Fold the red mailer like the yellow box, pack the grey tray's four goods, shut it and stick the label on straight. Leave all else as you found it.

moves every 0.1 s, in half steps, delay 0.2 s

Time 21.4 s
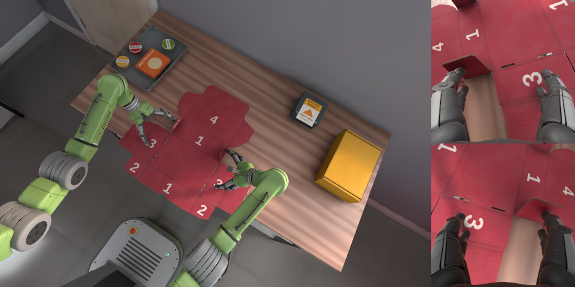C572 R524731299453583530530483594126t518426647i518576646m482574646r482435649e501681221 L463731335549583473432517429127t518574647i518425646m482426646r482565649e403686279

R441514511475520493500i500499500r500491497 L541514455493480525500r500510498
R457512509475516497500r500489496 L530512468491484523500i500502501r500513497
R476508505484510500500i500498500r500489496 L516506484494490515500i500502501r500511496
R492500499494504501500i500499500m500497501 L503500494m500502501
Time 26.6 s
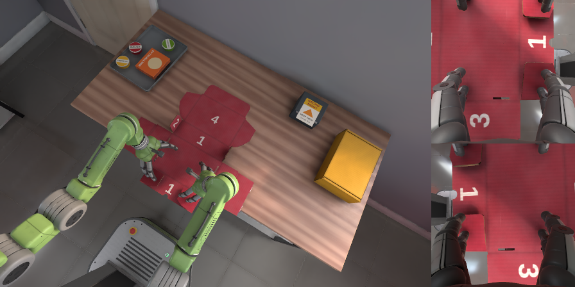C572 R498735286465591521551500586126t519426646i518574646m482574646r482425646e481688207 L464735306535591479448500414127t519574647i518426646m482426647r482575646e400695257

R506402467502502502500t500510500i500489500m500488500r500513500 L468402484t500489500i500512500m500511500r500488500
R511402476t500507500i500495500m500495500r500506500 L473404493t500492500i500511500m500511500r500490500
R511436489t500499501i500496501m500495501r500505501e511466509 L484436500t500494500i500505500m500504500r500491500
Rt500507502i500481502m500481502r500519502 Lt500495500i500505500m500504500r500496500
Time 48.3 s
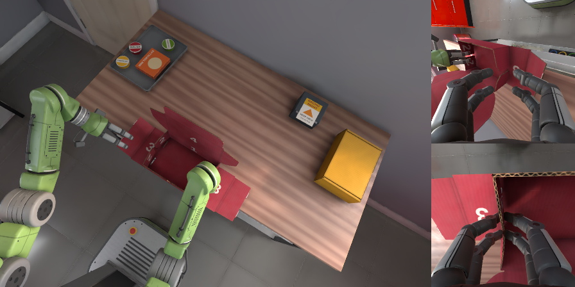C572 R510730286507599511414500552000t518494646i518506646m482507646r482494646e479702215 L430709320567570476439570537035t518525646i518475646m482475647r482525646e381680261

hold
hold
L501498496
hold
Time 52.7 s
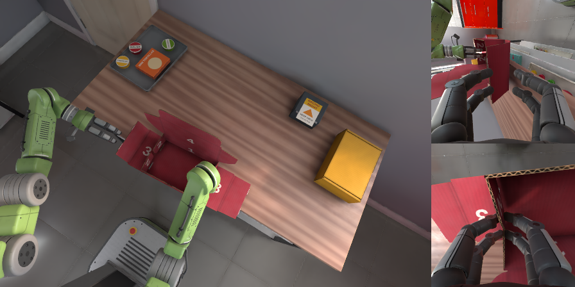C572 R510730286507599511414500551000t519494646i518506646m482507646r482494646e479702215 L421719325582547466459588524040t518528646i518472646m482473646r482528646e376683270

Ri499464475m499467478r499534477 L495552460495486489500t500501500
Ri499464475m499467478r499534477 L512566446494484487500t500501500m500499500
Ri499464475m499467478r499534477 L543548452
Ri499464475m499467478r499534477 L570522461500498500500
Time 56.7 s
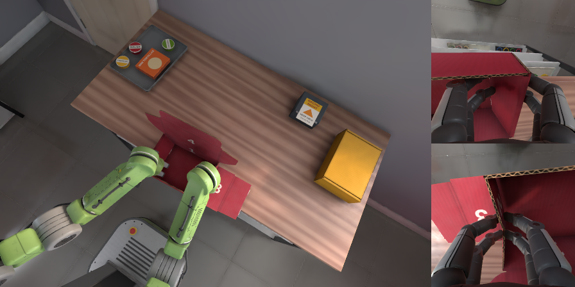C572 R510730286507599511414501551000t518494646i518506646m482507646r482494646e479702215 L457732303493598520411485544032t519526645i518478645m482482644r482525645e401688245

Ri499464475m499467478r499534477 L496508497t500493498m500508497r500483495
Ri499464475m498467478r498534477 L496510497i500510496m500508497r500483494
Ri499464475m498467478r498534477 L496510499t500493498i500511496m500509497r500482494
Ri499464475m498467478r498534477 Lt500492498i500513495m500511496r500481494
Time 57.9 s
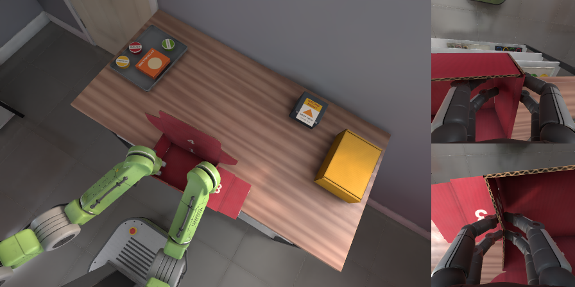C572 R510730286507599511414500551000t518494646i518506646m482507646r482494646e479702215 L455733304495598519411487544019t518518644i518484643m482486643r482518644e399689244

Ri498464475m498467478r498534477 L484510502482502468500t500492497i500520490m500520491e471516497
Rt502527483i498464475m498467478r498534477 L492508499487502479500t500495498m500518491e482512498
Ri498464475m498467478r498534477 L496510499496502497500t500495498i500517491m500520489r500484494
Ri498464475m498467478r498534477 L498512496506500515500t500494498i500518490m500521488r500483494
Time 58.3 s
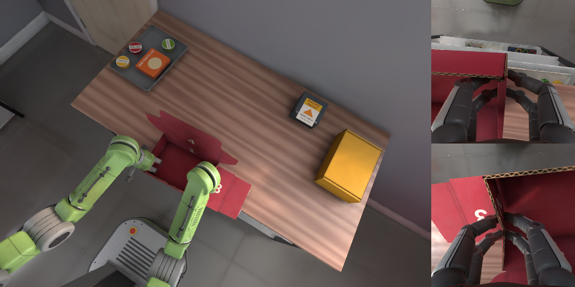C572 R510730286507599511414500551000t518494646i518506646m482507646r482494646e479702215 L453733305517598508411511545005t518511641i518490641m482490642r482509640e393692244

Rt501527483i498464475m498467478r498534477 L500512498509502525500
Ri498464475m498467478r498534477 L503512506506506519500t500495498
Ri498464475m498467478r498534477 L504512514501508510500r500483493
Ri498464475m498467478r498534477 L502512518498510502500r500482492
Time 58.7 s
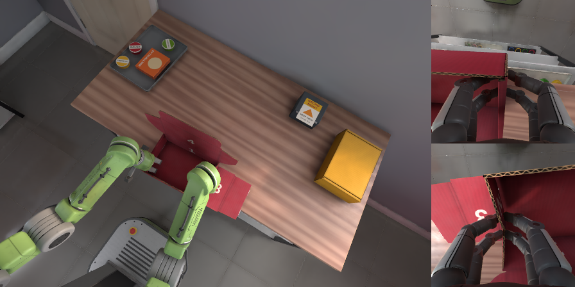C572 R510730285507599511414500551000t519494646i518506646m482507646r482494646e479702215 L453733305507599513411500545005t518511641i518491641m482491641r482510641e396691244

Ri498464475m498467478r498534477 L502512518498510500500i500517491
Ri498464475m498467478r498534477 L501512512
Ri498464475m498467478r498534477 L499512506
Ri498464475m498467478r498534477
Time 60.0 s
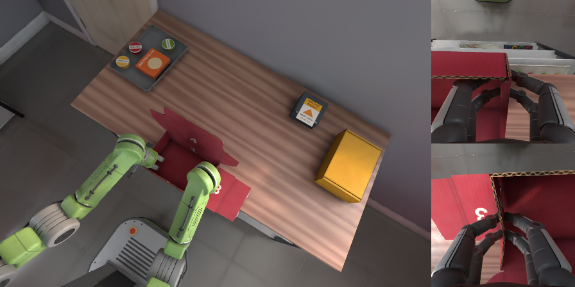C572 R510730286507599511414500552000t519494646i518506646m482507646r482494646e479702215 L455734308506599513414499551010t518514641i518489641m482489642r482513641e398691247

Ri499464475m499467478r499534477 Lt500509504i500486504m500488503r500511504
Ri499464475m499467478r499534477 Lt500506503i500491503m500492503r500508503
Ri499464475m499467478r499534477 Lt500504502i500496502m500495502
Ri499464475m499467478r499534477 Lr500502501
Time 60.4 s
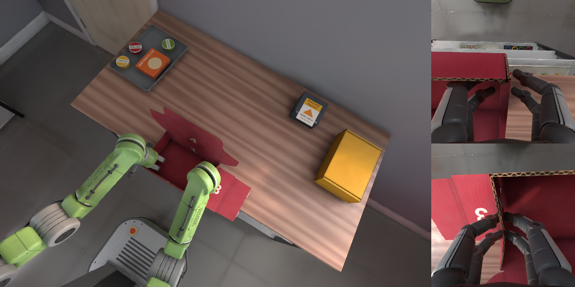C572 R510730286507599511414500551000t519494646i518506646m482507646r482494646e479702215 L454735308506599513414499551035t518525645i518474645m482476645r482525645e398691247

Ri499464475m499467478r499534477 Lr500502501
Ri499464475m499467478r499534477
Ri499464475m499467478r499534477 L500490498
Ri499464475m499467478r499534478 L500452496497500494500
Ri499464475m499467478r499534478 L498416498493500491500
Ri499464475m499467478r499534478 L497408510488500487500
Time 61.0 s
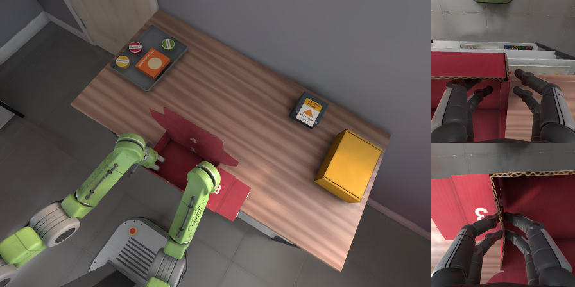C572 R510730286507599511414500551000t519494646i518506646m482507646r482494646e479702215 L454731308507599512414500551038t518527646i518473647m482473647r482527647e398690247

Ri499464475m499467478r499534477 L497428529482500488500
Ri499464475m499467478r499534477 L497462555480502488500
Ri499464475m499467478r499534478 L494492569483502490500
Ri499464475m499467478r499534478 L494504549
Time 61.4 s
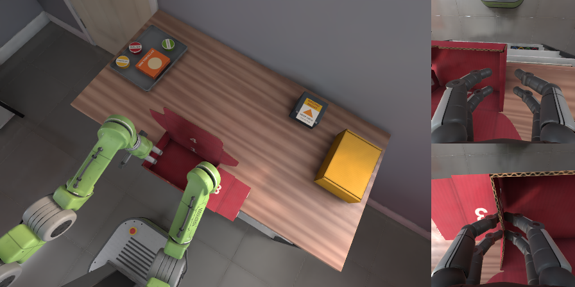C572 R510730286507599511414500551000t519494646i518506646m482507646r482494646e479702215 L454716313516599501415513551038t518527646i518473647m482473647r482527647e400679255

Ri499464475m499467478r499534478
Ri499464475m499467478r499534478
Ri499464475m499467478r499534478
Ri499464475m499467478r499534478
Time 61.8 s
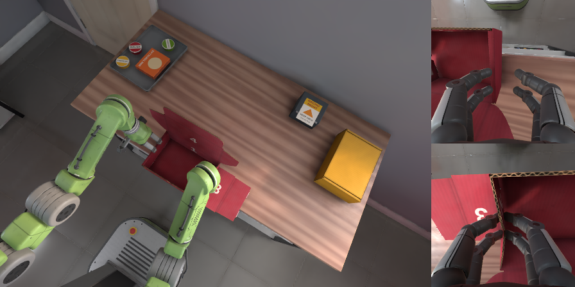C572 R510730286507599511414500551000t519494646i518506646m482507646r482494646e479702215 L454717320518598497415517550038t518527646i518473647m482473647r482527647e401678260

L500500500500500498500
hold
L500500500
hold
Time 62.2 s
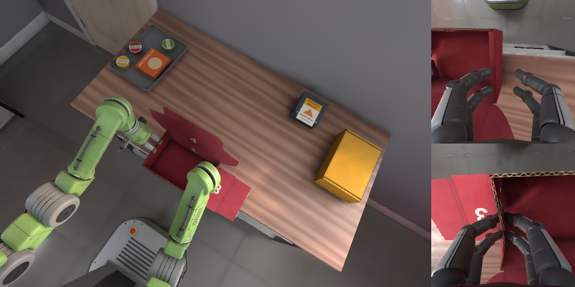C572 R510730286507599511414500551000t519494646i518506646m482507646r482494646e479702215 L454717320519598497415518550038t518527646i518473647m482473647r482527647e401678260

hold
L500502498
L498510498500500502500
L498518498
L498524498
L498528498
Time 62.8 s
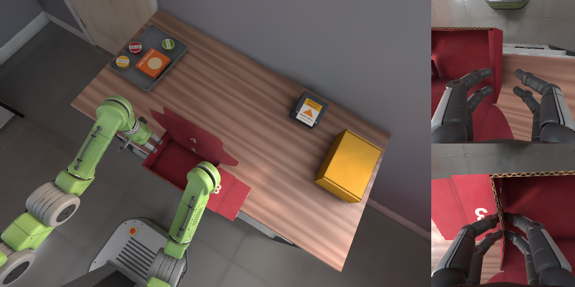C572 R510730286507599511414500551000t519494646i518506646m482507646r482494646e479702215 L454719320518598497415517550038t518527646i518473647m482473647r482527647e401679260

L496540499i500499501
L496546499
L496546499i500499503m500499500
Li500500505
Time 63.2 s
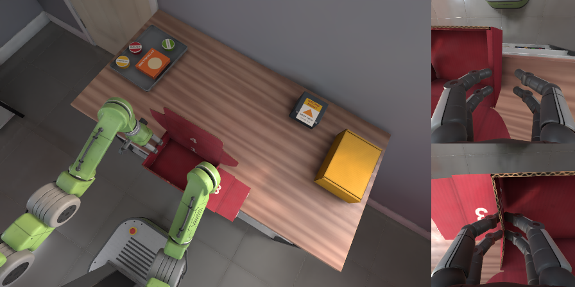C572 R510730285507599511414500552000t519494646i518506646m482507646r482494646e479702215 L454721320520598497416519550039t518527646i518473644m482473646r482527647e401680260

hold
Li500499506
Rt500521488i499472483m499474485r499527484 L496536497501498508500m500499502
Rt500507497i500489496m500490496r500510496 L496508497i500499507
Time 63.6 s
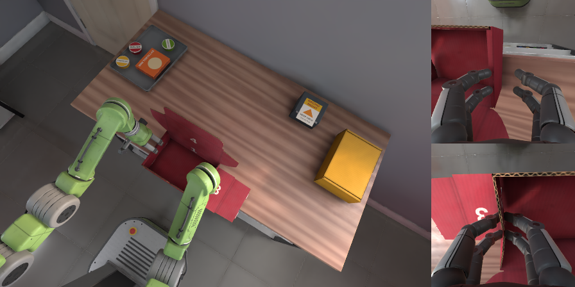C572 R510730285507599511414500552000t519494646i518506646m482507646r482494646e479702215 L454721320522598496416521550039t518527646i518472643m482473646r482527647e401681261

Rt500499500i500501500m500501500r500499500 L500478496503500510500i500499507
Rt500499500 L517474490506500517500
R502496500t500499500i500502500m500501500r500498500 L534480484511500525500m500501499
R502460498t500498500i500502500m500501500r500498500 L542488479514500529500i500501498
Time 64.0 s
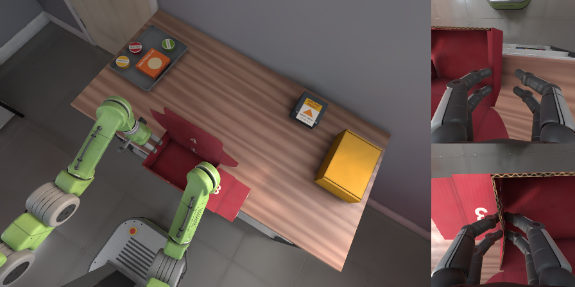C572 R510730286507599511414500551000t519492647i518508647m482509646r482493646e479702215 L454718320518598496415518550040t518527646i518471650m482472647r482527647e403678261

R505422493502500504500t500495500i500506500m500505500r500494500 L542498479511500527500i500501496
R523418471510500515500t500489499i500511499m500511500r500488500 L526528485508500517500
R542444447515500524500t500486499i500515499m500516500r500485500e529446454 L509566491i500500498e510546497
R556480431518500530500t500489500i500511500m500511500 L499586494
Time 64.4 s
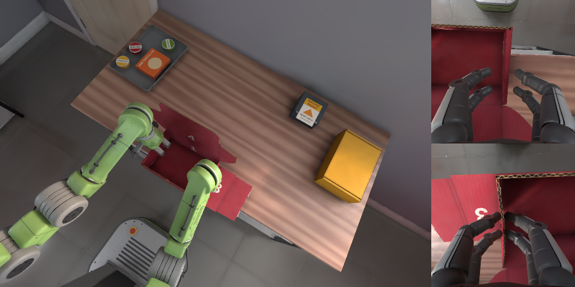C572 R511720285505599513414498551008t519488647i518512647m482512646r482489646e481694214 L462717317499600504414498550039t518527646i518473648m482473646r482527647e411675260

R565502424518500532500 L500586496
R569518421518500534500m500502500 L500570498
R571518421520500532500 L500544500
R569520421520500530500i500501500 L498520500
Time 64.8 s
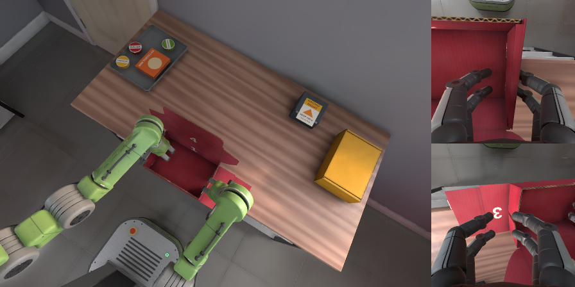C572 R522717271484595525417473549032t519475647i518524646m482524646r482476646e488691202 L463735316498600505414496550039t518527646i518473646m482473646r482527647e410685259

R565524424518500530500 L496512499
R557542437518498532500 Li500498502
R544564450518500530500
R525588471515500526500 Lm500499501
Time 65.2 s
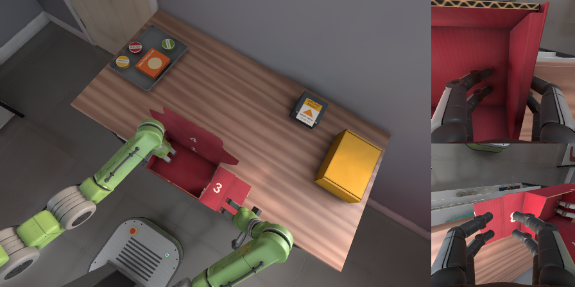C572 R536721255463584538427448544033t519475647i518525646m482525646r482475646e496690194 L463737316499600505414497550037t518527646i518474645m482473646r482528647e410686259

R509592489513500521500 Lt500501500i500497503
R500560500505500511500
R498522502 Li500496503
Re496464499 Li500495503
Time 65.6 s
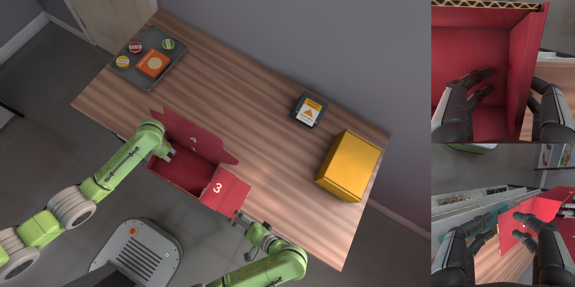C572 R540738250447571547438430536034t519475647i518525646m482525646r482475646e502696192 L463737316499600505414497550038t518528646i518475645m482473646r482528647e410686259

Lm500498501
Li500494503
Lm500498500
R477500513
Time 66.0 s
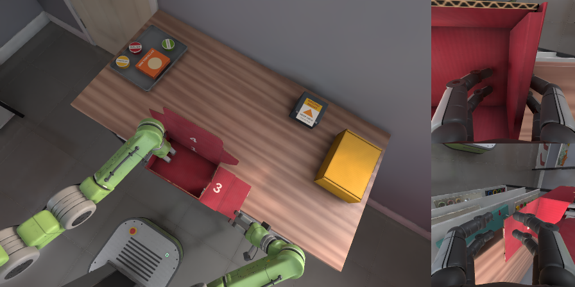C572 R540739250448571547438431537034t519475647i518525646m482525646r482475646e502696192 L463737316499600504414497550038t518528646i518474646m482473647r482528647e410686259

R438502534502498500500 Li500494503
R423484550500498498500 Li500493503
R442446553497500494500 Li500492503
R454424556492500487500
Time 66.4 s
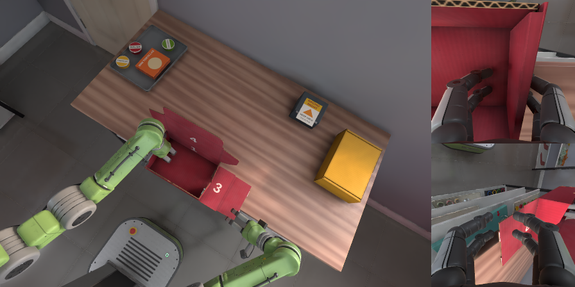C572 R532740255447571546438431536034t519475647i518525646m482525646r482475646e495699192 L463737316499600504414497550038t518528646i518475646m482472647r482528647e410686259

R443426563489500477500 Li500492503m500501500
R437432564487500473500
R446430551485500474500 Li500491503
R451428540485498476500r500504500 Lt500499500i500490503
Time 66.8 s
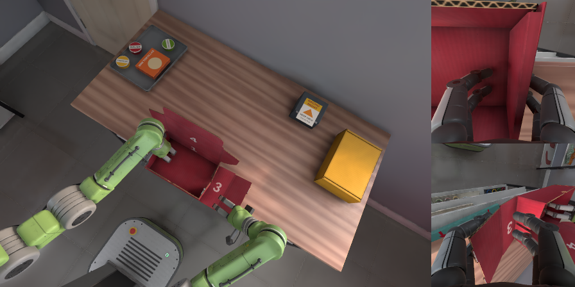C572 R522726266458580542430442541035t519473647i518525646m482525646r482472647e489695196 L463737316499600504414497550038t518528646i518475646m482472647r482528647e410686259

R450426534487498477500t500502499 Li500490503
R440438536487500477500t500503499r500503500 Li500490503
R426460541487500477500 Li500490503
R417488546487500475500t500503499
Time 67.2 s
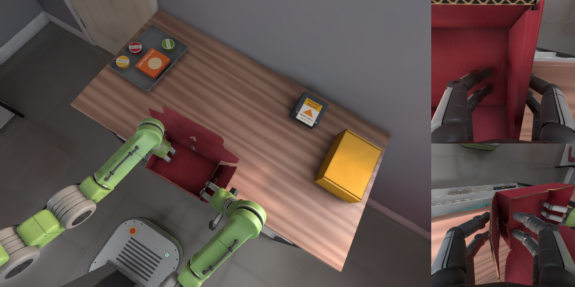C572 R512711275472590533421459545035t519473647i518525646m482525646r482475647e484687202 L463737316499600504414497550038t518527646i518474646m482472647r482528647e410686259

R417510548485500474500r500499500 Li500489503
R429534543484500472500r500499500
R444558533484500472500t500504499i500499500m500499500r500502499
R470542516492500485500t500508498i500492498m500493498r500508497 Li500488503
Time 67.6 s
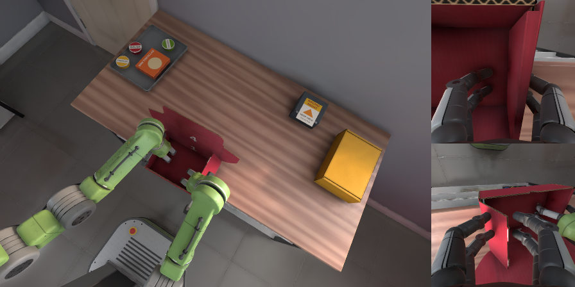C572 R497710283490597522415480549038t519470647i518525646m482525646r482475647e476687208 L463737316499600504414497550038t518527646i518474646m482472647r482528647e410686259

R505488495505500509500t500508498i500489497m500489497r500511497
R545452474516500528500t500500501i500502501m500502501r500497501
R573454457519500536500i500506502m500506502
R590470445520500536500t500495502
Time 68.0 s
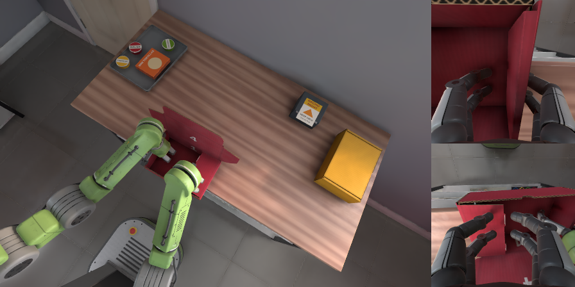C572 R493713286495598520414485549022t519479645i518517645m482518644r482483644e476687208 L463737316499600504414497550039t518527646i518472646m482472647r482528647e410686259

R597484440520500536500
R597494438520500536500 Li500489504
R595498438519500536500 Li500488504
R591504440519500536500
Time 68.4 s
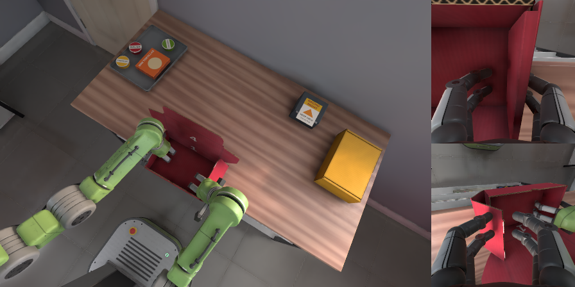C572 R511707275470589534422457545034t519474647i518524647m482525647r482475647e486684200 L463737316499600504414497550038t518527646i518473646m482472647r482528647e410686259

R584512447518500534500t500501500
R573522455520500534500
R560528464520500534500 Li500487503
R541526477515500526500e545482492 Le500510496
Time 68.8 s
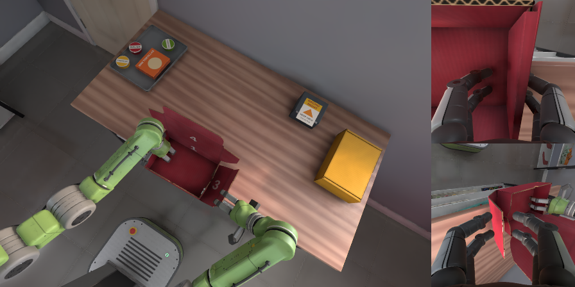C572 R529708263449573545436433537034t519474647i518525647m482525647r482475647e498680195 L463737316499600504414497550038t518527646i518473647m482472647r482528647e410686259

R519516490e522486497
Re504496500 Li500486503
hold
hold
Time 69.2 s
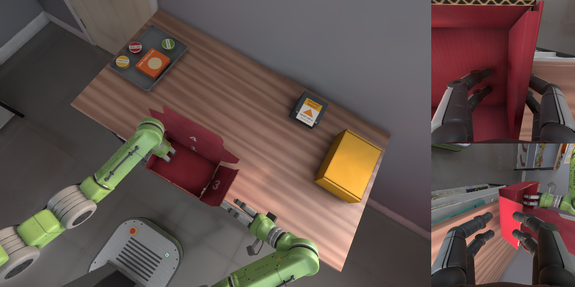C572 R536712259438560551447420530034t519475647i518525647m482525647r482475647e504677195 L463737316499600504414497550038t518527646i518474647m482472647r482528647e410686259

Li500486503
R498504500500500502500t500498500i500502500m500502500r500498500 Li500486502
R493524507503500508500t500495500i500505500m500505500r500495500 Li500485502
R487548512506500513500
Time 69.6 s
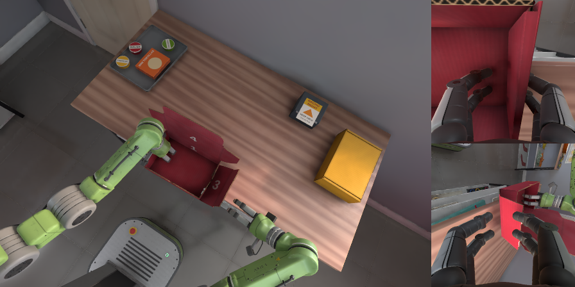C572 R535712259439560551447421530034t519475647i518525647m482525647r482475647e504678194 L463737316499600504414497550038t518527646i518473647m482472647r482528647e410686259

R484562516508498515500 Li500485503
R484558516508498515500
R484528514
R478500515
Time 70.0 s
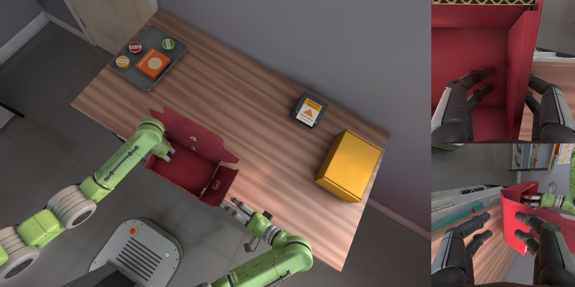C572 R533721262433552553454415526043t519470647i518529647m482529647r482470647e506684196 L463737316499600504414497550039t518527646i518473646m482472647r482528647e410686259

R451498530497500494500
R425506547495500489500
R408494558494500487500 Li500484503
R408474558492500483500i500501500
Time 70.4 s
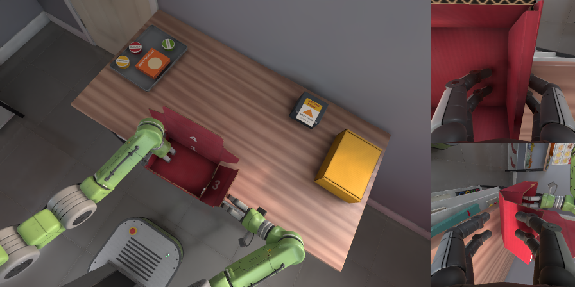C572 R526724267433552553454415526043t519470647i518529647m482530647r482470647e499687197 L463737316499600504414497550039t518527646i518473646m482472647r482528647e410686259

R419470550489500479500 Li500484504
R436478540487500477500i500502500
R459492525485500474500
R476500515484500468500
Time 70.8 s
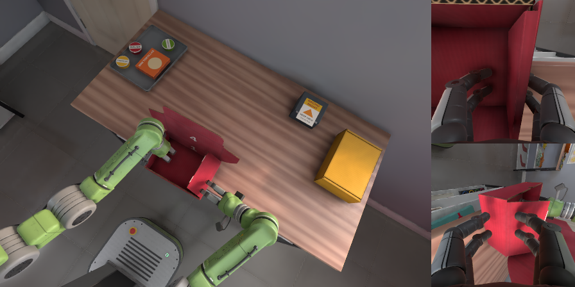C572 R509720278441564549443424532042t519470647i518528646m482530647r482470647e487689197 L463737316499600504414497550039t518527646i518473646m482472647r482528647e410686259

R483508510484500468500t500503499i500502500
R483512508482502468500t500504499 Li500483503
R485518508482502468500i500496500m500495499r500505499 Li500482503
R485524508482500466500t500507499i500490499m500490498r500510498
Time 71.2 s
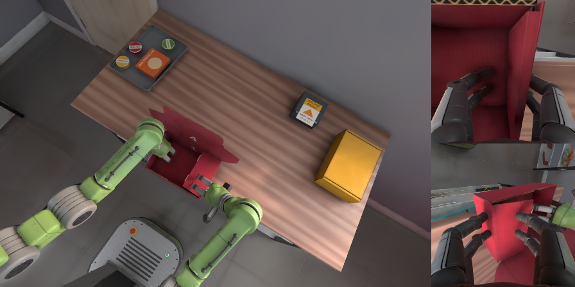C572 R505720280457581540428443540047t519467647i518530646m482530647r482470647e483688199 L463737316499600505414497550038t518527646i518474646m482472647r482528647e410686259

R487532508482500468500m500491498 Li500482503
R485538508482500468500i500491498r500508499 Li500482503
R485544508480500468500i500494498 Li500481503
R483550508480500468500
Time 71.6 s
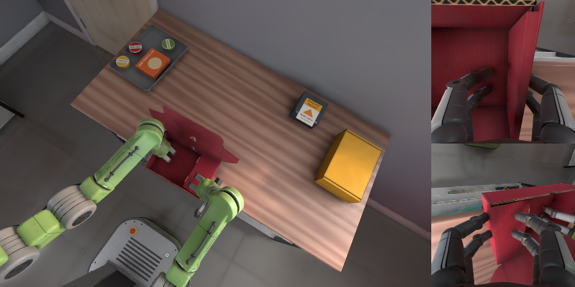C572 R505723281480594528417468546038t519472645i518526646m482521645r482474645e479688201 L463737316499600505414497550038t518527646i518474646m482472647r482528647e410686259

R485550506480498470500t500501500i500499500m500502500r500503501
R487544506480498470500t500500501i500502501m500504501r500502501
R488538503480498470500i500503501m500505501r500502501
R492532501482500470500t500503500i500500501m500500501r500506500
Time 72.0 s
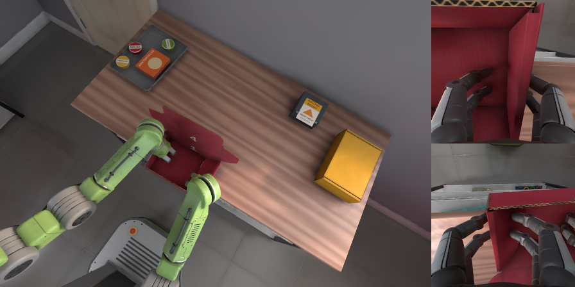C572 R504728281504599515413496549036t519471646i518523644m482521645r482472645e474690205 L463736316499600505414497550040t518527646i518472647m482472647r482528647e410686259

R498524498488500481500t500511498i500489498m500489497r500518497 Li500484503
R504516498t500512497i500487497m500487496r500520496
R505514495t500513497i500485496m500487496r500522495 Li500485503
Rt500512497i500488496r500520494
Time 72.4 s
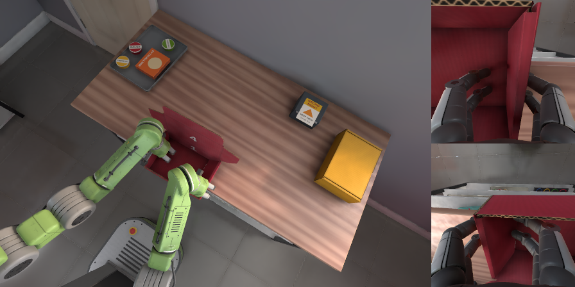C572 R504732281521598505414516549035t519471646i518523645m482518644r482471646e472691207 L463737316499600504414497550041t518527646i518471647m482472647r482528647e410686259

R500512498i500490497m500493498r500519495 Li500485503
R498512498t500509498i500491497m500493498r500519495 Li500485503
R498514498t500509497i500490496m500491496r500519494
R500516498t500510497i500488495m500490496r500520494 Li500486503
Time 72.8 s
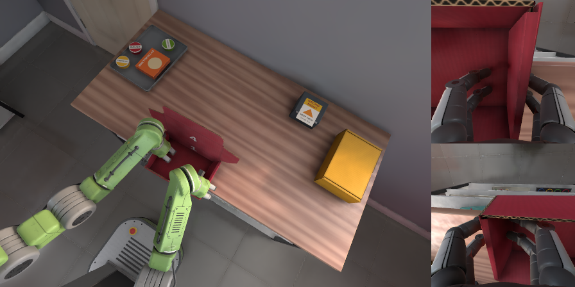C572 R505732280521598505414516549022t519478645i518516644m482513643r482477644e472692206 L463737316499600504414497551040t518527646i518472647m482472647r482528647e410686259

Rt500511496i500487494m500488495r500521493
Ri500485494m500487494r500522492
R500516498t500512496i500484493m500486494r500523492
Rt500513495i500483492m500485493r500524491
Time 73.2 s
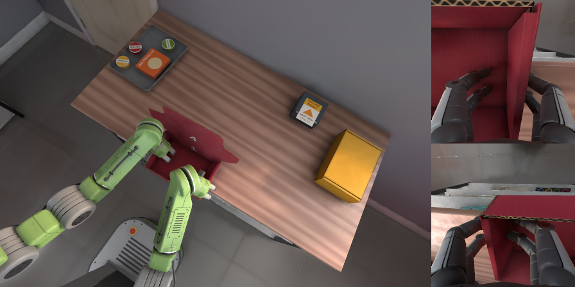C572 R505732280521598506414516549021t519478644i518516644m482513643r482478644e472692206 L463736316499600504414497550040t518527646i518471647m482472647r482528647e410686259

R500516498i500482491m500484492r500525490 Li500487503
R501516496499498504500t500514495i500481491m500483492r500526490
R507516493506498515500t500514495i500480491m500482492r500527490
R511516493511498527500t500514495i500480491m500482492r500527490 Li500488502
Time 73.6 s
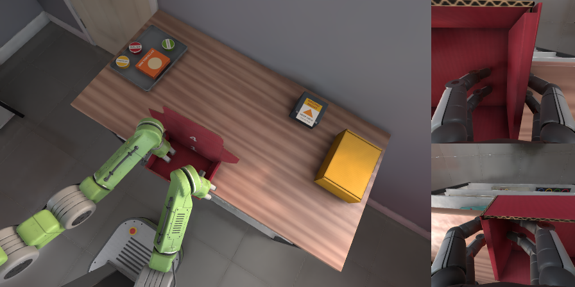C572 R506732280521598506414515549018t519480644i518515643m482512642r482480643e472692206 L463736316499600504414497550040t518527646i518471647m482472647r482528647e410686259

R511514491514500535500i500481490m500482491r500525489
R507514493516500534500t500510496i500482490m500482490r500522491
R503512496511498525500t500514495i500478488m500476487r500525489
R500514496501498510500i500477488m500474486r500524490 Li500488503
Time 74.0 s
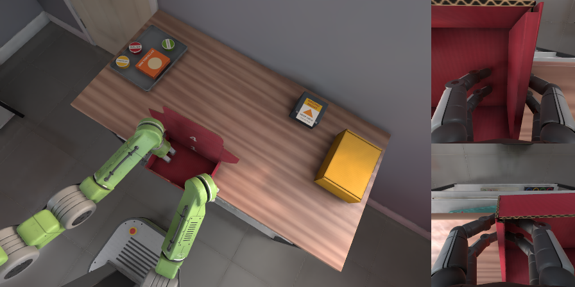C572 R508733279501599517413493549004t518488641i518508641m482509641r482489640e476692202 L463737316499600504414497550040t518527646i518472646m482472647r482528647e410686259

R496516499491500491500t500513496r500524491e495510507
R494518501485500478500i500475486m500472484 Le497504494
R494518501488500483500
Rt500515494i500477487m500476486r500526487 Li500489503
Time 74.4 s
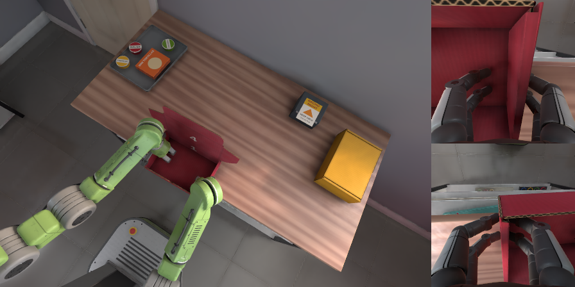C572 R508732279506599515413498549003t518489642i518508642m482508642r482489641e475693203 L463737316499600504414497550040t518527646i518472646m482472647r482528647e410686259

R498520498496500500500
hold
Li500490503
Rt500512494i500482490m500482490r500521490 L498512496
